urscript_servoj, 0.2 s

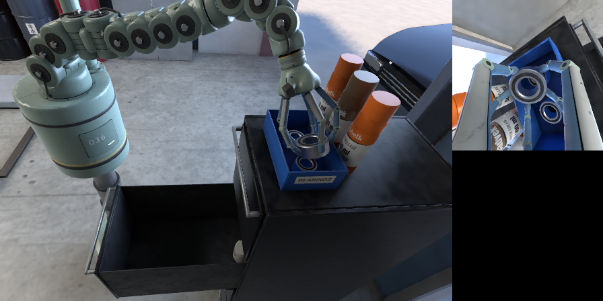R joints -27 27 -1 -5 -20 30 -119, 770 258 741, 58 -8 -81, -64 58 -51, 72, tips 0 -43 191, 41 -13 191, 26 36 191, -24 33 191, -38 -12 191. Torso joints 489. Camera 860 -244 1163, -40 57 -72, 77 64 8
servoj([-0.4631, 0.4640, -0.0222, -0.0824, -0.3459, 0.5200, -2.0779])
rq_move(154)
set_thumb([0.000, -0.043, 0.191])
set_index([0.041, -0.013, 0.191])
set_middle([0.026, 0.036, 0.191])
set_ring([-0.024, 0.033, 0.191])
set_little([-0.038, -0.012, 0.191])
set_torso([0.489])

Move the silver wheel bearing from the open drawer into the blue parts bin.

servoj([-0.4056, 0.4896, -0.0608, -0.1197, -0.3478, 0.5470, -2.0837])
rq_move(175)
set_thumb([0.000, -0.004, 0.179])
set_index([-0.011, 0.006, 0.169])
set_middle([-0.004, -0.011, 0.170])
set_ring([0.010, -0.006, 0.171])
set_little([0.010, 0.003, 0.171])
set_torso([0.486])
